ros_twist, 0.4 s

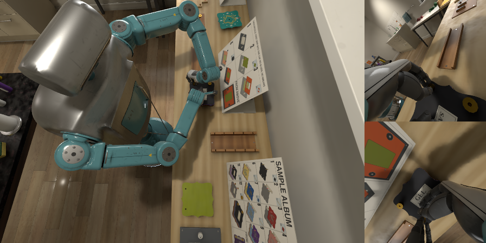R 398 240 881, -5 92 -39, 2 -39 -92, 5, tips 15 37 125, 21 57 125, 4 57 125. L 350 288 868, 0 1 -100, 89 -45 0, 11, tips 15 -36 123, 24 -61 125, 6 -62 125. Base. Camera 439 -230 1718, -12 30 -95, 98 20 -6

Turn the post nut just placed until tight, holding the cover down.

right_twist: {linear: {x: 0.000, y: 0.000, z: 0.000}, angular: {x: 0.00, y: 0.00, z: 0.00}}
right_gripper: {position: 0.012}
right_thumb: {thumb_x: 0.000, thumb_y: 0.000, thumb_z: 0.000}
right_index: {index_x: 0.000, index_y: 0.000, index_z: 0.000}
right_middle: {middle_x: 0.000, middle_y: 0.000, middle_z: 0.000}
left_twist: {linear: {x: 0.002, y: 0.002, z: -0.001}, angular: {x: 0.01, y: -0.01, z: 1.30}}
left_gripper: {position: 0.021}
left_thumb: {thumb_x: 0.000, thumb_y: 0.000, thumb_z: 0.000}
left_index: {index_x: 0.000, index_y: 0.000, index_z: 0.000}
left_middle: {middle_x: 0.000, middle_y: 0.000, middle_z: 0.000}
cmd_vel: {linear: {x: 0.000, y: 0.000}, angular: {z: 0.000}}
